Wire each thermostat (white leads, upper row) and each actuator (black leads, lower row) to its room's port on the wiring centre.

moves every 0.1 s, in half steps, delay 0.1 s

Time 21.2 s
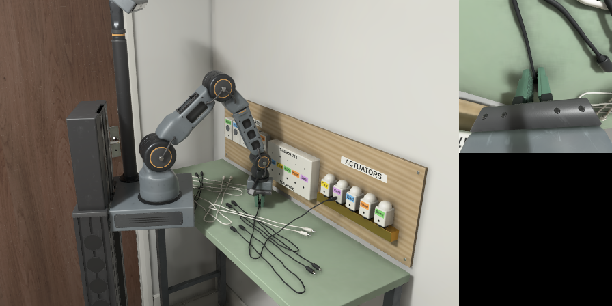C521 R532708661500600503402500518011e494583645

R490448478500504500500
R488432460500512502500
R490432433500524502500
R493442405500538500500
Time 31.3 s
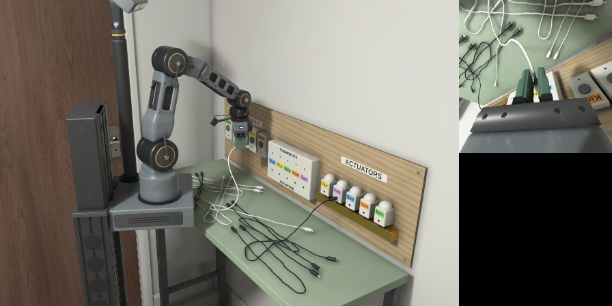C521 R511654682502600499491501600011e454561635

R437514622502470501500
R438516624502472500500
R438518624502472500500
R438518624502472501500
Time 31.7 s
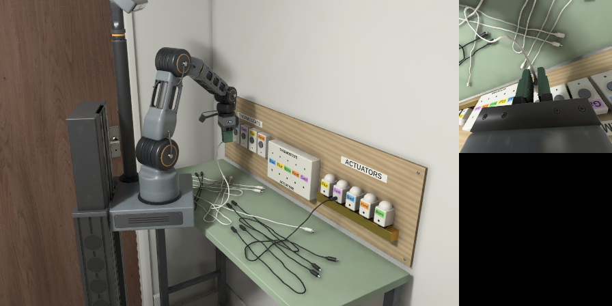C521 R498656707503600499471501596011e455563645

R442522623502472501500
R450526622500472502500
R471534608500476500500
R503544588502484500500
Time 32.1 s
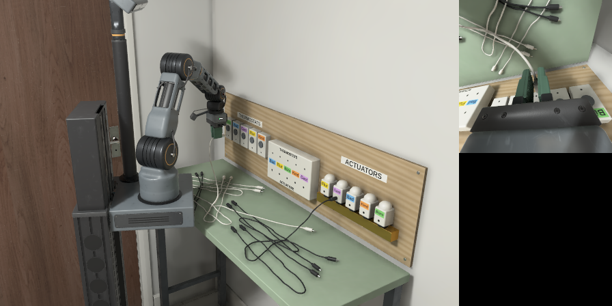C521 R487662734502600500451501587011e457572665

R525546560
R529538534
R520522516
R510510506500498500500
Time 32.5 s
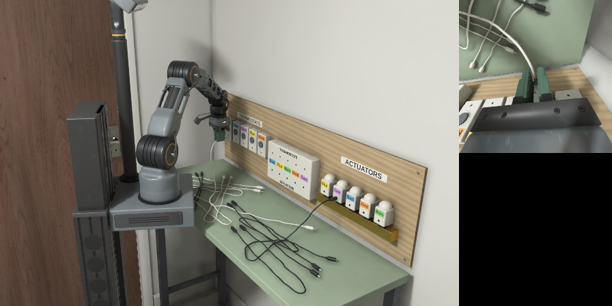C521 R491669742502600501448501586011e461578672

hold
hold
hold
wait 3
R516506506
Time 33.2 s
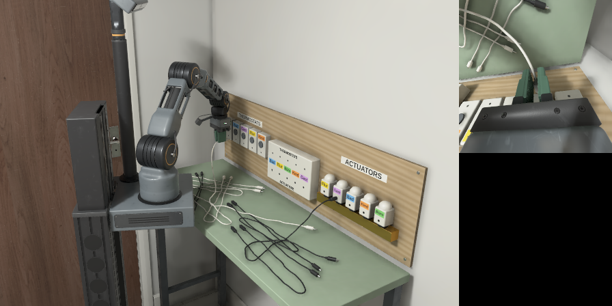C521 R492669742502600500448501585011e462579673

R530512515
R535512516
R526506514
R516500508503500497500
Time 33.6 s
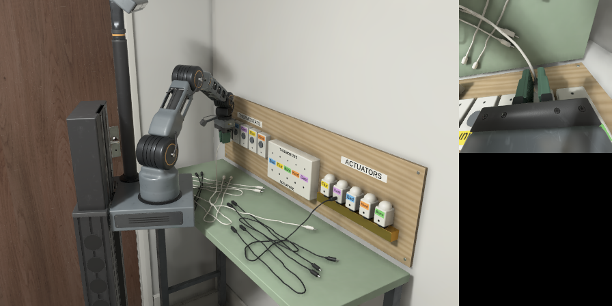C521 R498671745502600500448501585011e464583676

R512500507504500493500
R507502504506500490500
R508500506506500490500
R508498506508500490500
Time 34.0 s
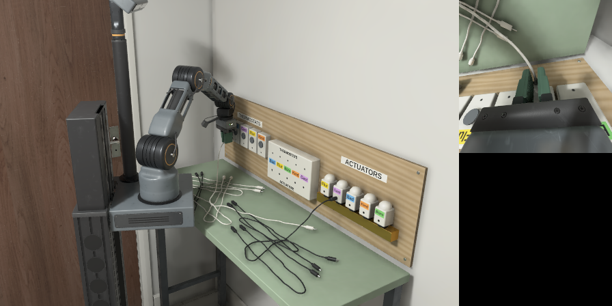C521 R500672746506600503448501585011e465584676

R510498506507500488500
R510496508509500487500
R515496509509500487500
R517496510
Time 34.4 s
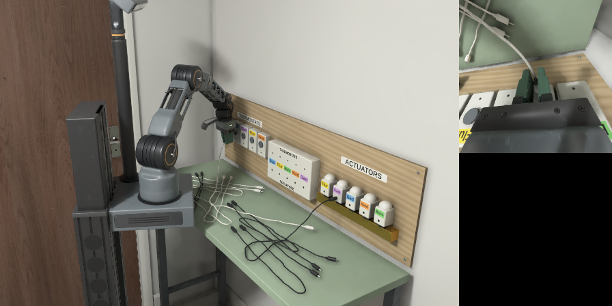C521 R501672747513599507448501585012e464582676

R522496513
R522496513
R519496512503500495500
hold
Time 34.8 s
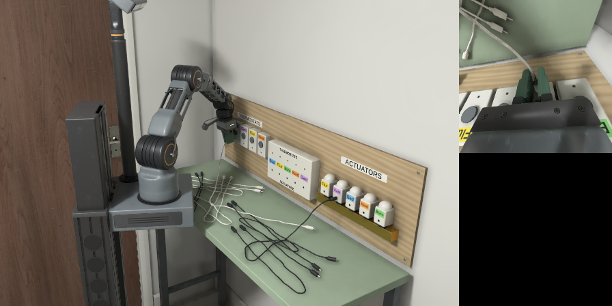C521 R502672748515599508448501585011e464583676

hold
R510496506
R505496503
R498496499
